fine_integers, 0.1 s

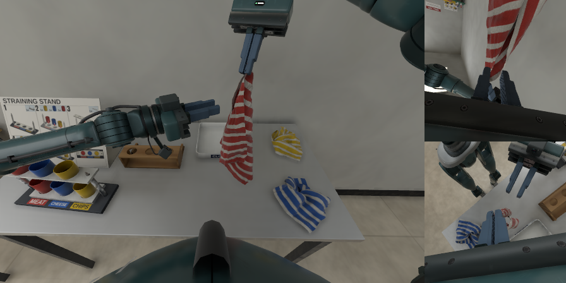R 471 -73 460, -44 23 -87, 48 88 -1, 2. L 445 0 380, 40 -92 0, 92 40 0, 18. Base. Head 0 43. Camera 112 0 578, 73 0 -68, 0 -100 0
47095,-7284,45983,-6528,-25467,-1628,179,44502,2,37957,9004,13724,-9027,1820,0,0,0,-9,7502

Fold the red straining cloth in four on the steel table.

47103,-7292,45984,-6520,-25467,-1627,386,45753,-821,38458,8673,13869,-8694,2220,1,0,0,-6,7502
